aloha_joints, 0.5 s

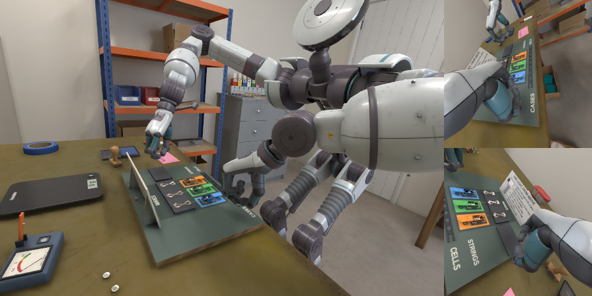R joints 163 49 -147 118 -103 22 -147, 700 -195 65, 0 0 -100, 77 64 0, 3, tips 24 41 134, 27 76 135, 9 54 93. L joints 135 63 -114 126 88 -39 -5, 595 149 46, -1 1 -100, -41 91 1, 0, tips 24 -47 134, 27 -67 136, 9 -55 79. Torso joints 289. Base. Camera 918 526 357, -53 -79 -31, -84 53 9
[2.364, 1.105, -1.982, 2.201, 1.537, -0.684, -0.086, 0.00, 0.024, -0.047, 0.134, 0.027, -0.067, 0.136, 0.009, -0.055, 0.079, 2.841, 0.858, -2.569, 2.059, -1.798, 0.377, -2.567, 0.02, 0.024, 0.041, 0.134, 0.027, 0.076, 0.135, 0.009, 0.054, 0.093, 0.289, 0.000, 0.000, 0.000]

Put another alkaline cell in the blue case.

[2.061, 1.001, -1.641, 2.310, 0.888, -1.066, 0.949, 0.00, 0.025, -0.055, 0.130, 0.029, -0.060, 0.132, 0.009, -0.055, 0.079, 2.842, 0.857, -2.572, 2.058, -1.798, 0.373, -2.566, 0.02, 0.024, 0.041, 0.134, 0.027, 0.076, 0.135, 0.009, 0.054, 0.093, 0.289, 0.000, 0.000, 0.000]
